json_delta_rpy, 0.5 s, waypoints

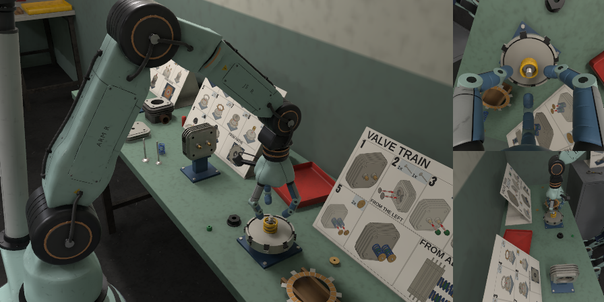R 430 -37 121, 0 0 -100, 100 9 0, 53, tips 0 -35 147, 30 17 146, -30 17 146. Base. Camera -111 -691 769, 46 73 -50, 85 -53 1

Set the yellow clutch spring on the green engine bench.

{"arm": {"position": {"x": 0.7, "y": 0.2, "z": -32.8}, "rotation": {"roll": -0.1, "pitch": 0.0, "yaw": 0.1}, "grip": 0.36, "thumb": {"thumb_x": 0.0, "thumb_y": 1.3, "thumb_z": 0.0}, "index": {"index_x": -1.1, "index_y": -0.1, "index_z": 0.0}, "middle": {"middle_x": 1.0, "middle_y": -0.1, "middle_z": 0.0}}}
